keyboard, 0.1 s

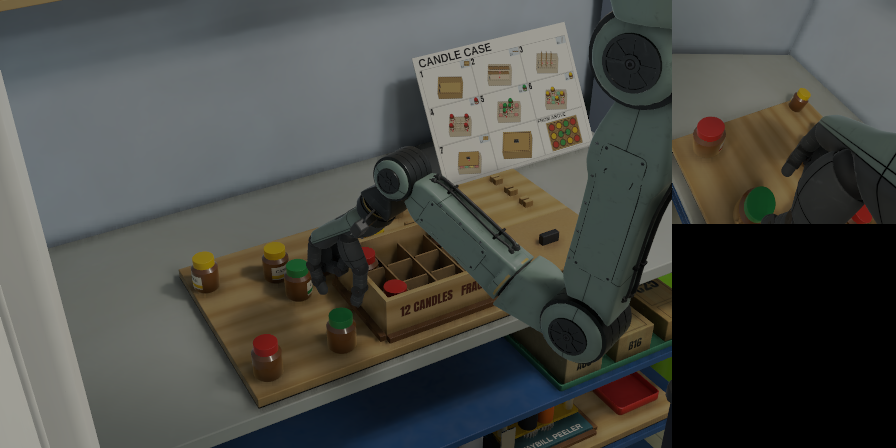R -37 911 1220, 0 99 -15, -78 10 62, 33, tips 19 20 149, 19 92 150, 8 52 89, -13 48 80. Base. Camera 1860, -2 54 84, 100 5 0

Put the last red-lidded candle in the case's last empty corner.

> a13 f1 s7 i2 e2 l2 x1
